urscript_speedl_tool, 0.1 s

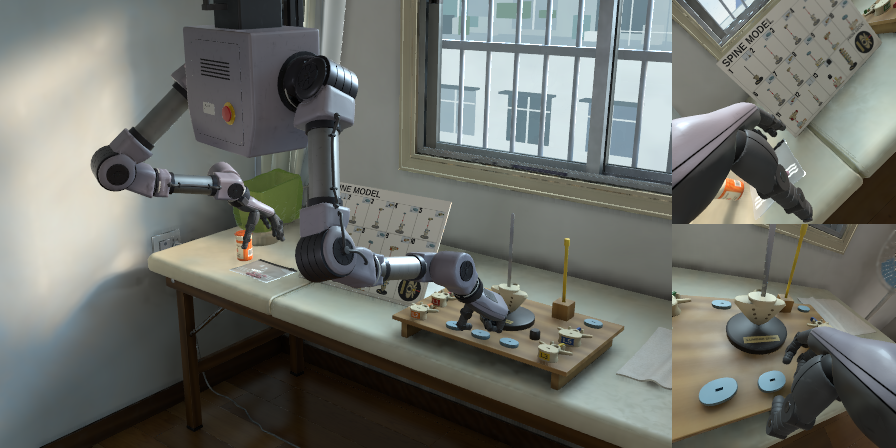R 320 785 1672, -9 95 31, 98 3 20, 29, tips 15 16 108, 24 77 109, 5 44 74, -11 40 66, -27 38 60. L -215 721 2129, 0 100 0, -79 0 -61, 96, tips 15 12 123, 26 -105 124, 5 -106 125, -16 -106 122, -40 -102 103. Base. Camera 866, 0 30 95, 100 1 0

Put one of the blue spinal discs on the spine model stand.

speedl(in_tool([0.032, 0.019, 0.037, 0.01, 0.00, -0.04]), a=5) # right
rq_move(178) # right
set_thumb([0.000, 0.000, 0.000]) # right
set_index([0.000, 0.000, 0.000]) # right
set_middle([0.000, 0.000, 0.000]) # right
set_ring([0.000, 0.000, 0.000]) # right
set_little([0.000, 0.000, 0.000]) # right
speedl(in_tool([0.000, 0.000, 0.000, 0.00, 0.00, 0.00]), a=5) # left
rq_move(0) # left
set_thumb([0.000, 0.000, 0.000]) # left
set_index([0.000, 0.000, 0.000]) # left
set_middle([0.000, 0.000, 0.000]) # left
set_ring([0.000, 0.000, 0.000]) # left
set_little([0.000, 0.000, 0.000]) # left
set_base([0.000, 0.000, 0.00])
